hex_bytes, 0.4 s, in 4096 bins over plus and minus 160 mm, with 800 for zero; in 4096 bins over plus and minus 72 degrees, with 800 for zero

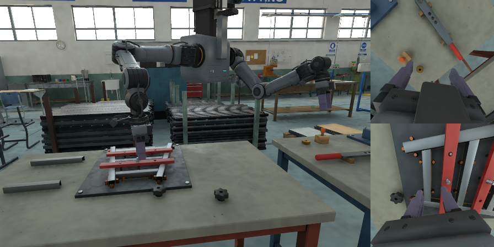R -179 321 777, 0 100 0, -32 0 95, 45. L 677 201 1032, 13 97 -21, -68 -7 -73, 94. Base. Camera 409, -1 25 97, 100 2 0

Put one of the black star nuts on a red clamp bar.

6FA3249207FE809568701800800800800800800000800800800
